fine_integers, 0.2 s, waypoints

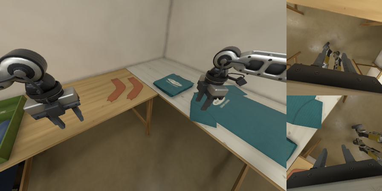R 439 -270 1053, 1 0 -100, -100 0 -1, 47. L 329 261 1072, 0 0 -100, 52 -85 0, 49. Base. Head 0 40. Camera 122 0 1368, 77 0 -64, 0 -100 0
43902,-26968,105322,-22136,22220,-33,4675,32888,26079,107239,30196,8554,61,4898,0,0,0,-1,7013

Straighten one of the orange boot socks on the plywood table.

43998,-27053,105198,-22148,22234,-5,4675,33162,25960,107178,30240,8642,42,4898,6171,0,-5,67,7173
